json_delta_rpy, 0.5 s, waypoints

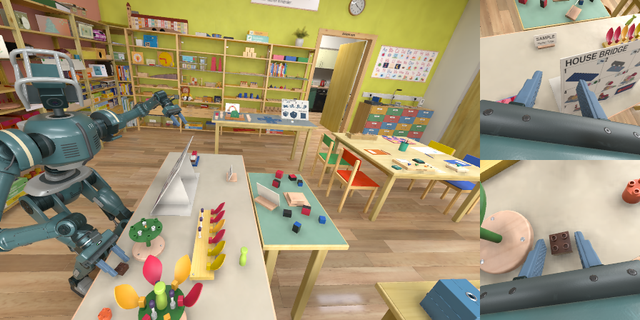R 592 -316 26, 70 5 -71, 6 -100 -2, 46. L 415 410 329, 74 -11 -67, -15 -99 -1, 56. Base. Camera 1071 -661 695, -22 87 -44, 96 28 9

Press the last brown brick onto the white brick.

{"right": {"position": {"x": 3.4, "y": 0.4, "z": -3.5}, "rotation": {"roll": 0.0, "pitch": -0.1, "yaw": 0.0}, "grip": 0.06}, "left": {"position": {"x": 0.0, "y": 0.0, "z": -0.2}}, "base": {"forward": 0.1, "left": -0.2, "turn_left": 0.0}}
